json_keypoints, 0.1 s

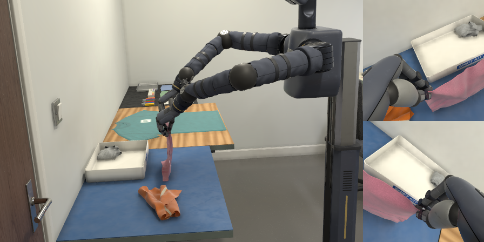R 656 -177 222, -1 7 -100, 100 8 0, 0, tips 15 44 124, 23 53 126, 4 46 125, -12 47 121, -28 49 109. L 649 51 223, -1 -37 -93, -100 2 1, 0, tips 13 -40 126, 21 -48 125, 4 -47 125, -12 -47 121, -27 -49 109. Base. Camera 556 1844 748, 2 -97 -26, -100 0 -6
{"right": {"points": [657.2, -185.2, 341.7, 646.0, -177.9, 222.0, 666.0, -176.3, 221.9], "thumb": [15.0, 43.6, 124.1], "index": [22.5, 52.7, 126.3], "middle": [4.4, 45.9, 124.7], "ring": [-12.4, 46.7, 121.4], "little": [-27.9, 49.0, 109.4]}, "left": {"points": [650.7, 95.8, 334.7, 639.1, 51.0, 223.5, 659.1, 50.5, 223.4], "thumb": [13.2, -39.7, 125.6], "index": [21.4, -48.2, 124.9], "middle": [3.8, -47.4, 125.2], "ring": [-12.3, -46.6, 121.4], "little": [-27.2, -48.9, 109.2]}, "base": [0.0, 0.0, 0.000]}

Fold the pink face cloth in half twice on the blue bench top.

{"right": {"points": [637.7, -186.1, 322.8, 626.4, -178.7, 203.2, 646.4, -177.1, 203.1], "thumb": [16.4, 60.8, 117.2], "index": [19.8, 37.4, 120.0], "middle": [4.9, 42.6, 122.9], "ring": [-12.4, 47.3, 121.4], "little": [-27.8, 49.5, 109.4]}, "left": {"points": [630.6, 95.2, 315.8, 618.8, 50.5, 204.6, 638.8, 50.0, 204.5], "thumb": [17.0, -62.4, 117.4], "index": [19.6, -37.7, 120.8], "middle": [4.5, -41.8, 122.4], "ring": [-12.4, -46.5, 121.4], "little": [-27.1, -48.9, 109.2]}}
